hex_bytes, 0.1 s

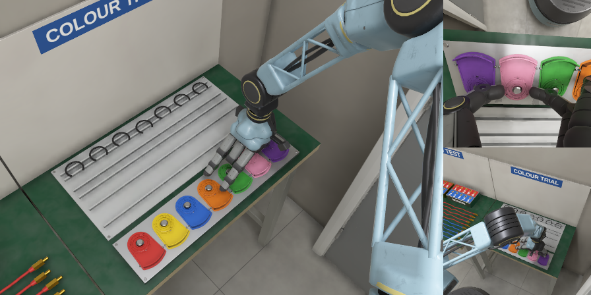R 128 943 643, -2 100 -2, -72 -3 -69, 44, tips 0 -35 158, 30 125 157, 0 33 161, -30 124 158. Camera 951, 5 81 58, 100 -6 0

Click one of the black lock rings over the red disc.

8008017DB800800800AFC80080080080080080080080C7FA800800800
